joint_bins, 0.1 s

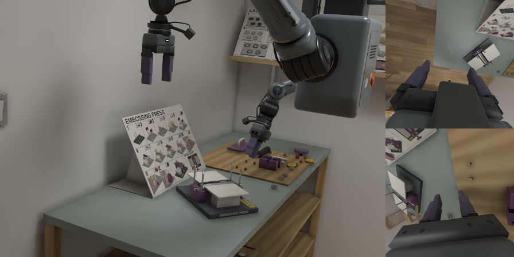R joints 27 81 -59 111 -46 5 -65, 357 -337 948, 12 47 -87, -3 -88 -48, 42. L joints -23 139 33 114 -69 39 146, 432 315 1300, 0 0 -100, 0 -100 0, 94. Torso joints 631. Base. Camera -241 1388 1459, 44 -87 -23, -88 -47 8

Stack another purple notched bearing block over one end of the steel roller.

132 132 130 131 110 114 128 113 128 128 128 128 128 128 128 255 128 128 128 128
